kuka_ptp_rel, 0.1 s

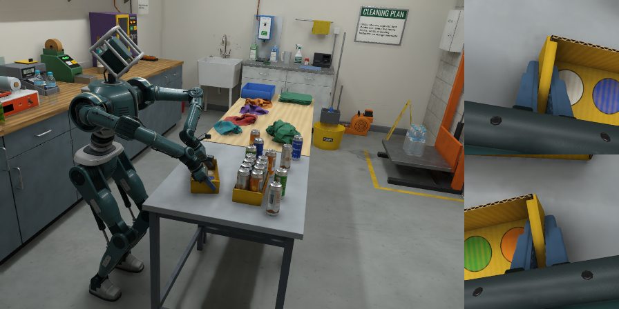R joints 95 27 -125 84 -121 30 61, 623 -113 854, 58 24 -78, 38 -92 1, 9. L joints 92 22 -118 102 -132 78 117, 520 121 852, 57 25 -79, 39 -92 -1, 9. Torso joints 379. Base. Camera 1101 -1555 1659, -25 89 -39, 95 29 7

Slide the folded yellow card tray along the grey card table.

R: PTP_REL {A1 -0.43, A2 0.42, A3 0.26, A4 -1.90, A5 2.87, A6 -0.99, A7 -3.86}
R: GRIP(8.3)
L: PTP_REL {A1 -0.42, A2 -1.76, A3 0.38, A4 -2.62, A5 0.48, A6 -0.49, A7 -1.00}
L: GRIP(7.3)
